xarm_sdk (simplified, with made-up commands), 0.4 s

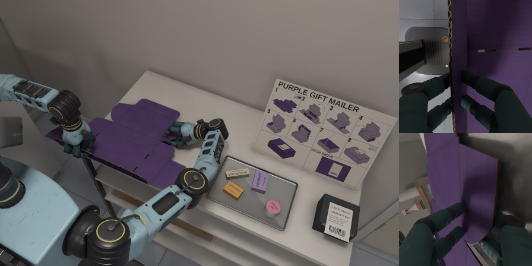R 582 -87 41, -14 86 -48, -21 -50 -84, 3, tips 19 -7 132, 19 12 132, -19 14 132, -19 -9 131. L 325 96 146, -2 0 -100, 100 1 -2, 0, tips 19 0 129, 19 -13 129, -19 -13 129, -19 0 128. Base. Camera -44 -490 1029, 56 24 -80, 44 -90 3
right.set_servo_cartesian([582.0, -86.6, 40.9, -119.9, 14.4, 1.2])
right.set_gripper_position(26)
right.move_thumb(18.6, -7.3, 132.0)
right.move_index(18.6, 12.3, 131.5)
right.move_middle(-18.6, 13.8, 131.5)
right.move_ring(-18.6, -9.0, 131.4)
left.set_servo_cartesian([325.4, 96.0, 146.3, -178.8, 0.0, 90.7])
left.set_gripper_position(0)
left.move_thumb(18.6, -0.3, 128.7)
left.move_index(18.6, -12.9, 129.2)
left.move_middle(-18.6, -12.9, 128.8)
left.move_ring(-18.6, -0.2, 127.8)
base.move(0.0, 0.0, 0.0)

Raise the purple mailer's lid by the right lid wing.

right.set_servo_cartesian([581.1, -86.7, 55.8, -117.5, -1.5, 1.5])
right.set_gripper_position(0)
right.move_thumb(18.6, 17.6, 116.5)
right.move_index(18.6, -24.1, 107.7)
right.move_middle(-18.6, -21.4, 109.6)
right.move_ring(-18.6, 25.4, 107.3)
left.set_servo_cartesian([325.0, 95.7, 125.2, -180.9, 0.1, 90.8])
left.move_thumb(18.6, -20.6, 115.4)
left.move_index(18.6, 20.9, 105.4)
left.move_middle(-18.6, 18.8, 107.0)
left.move_ring(-18.6, -26.5, 108.4)
base.move(-0.1, -0.2, 0.0)
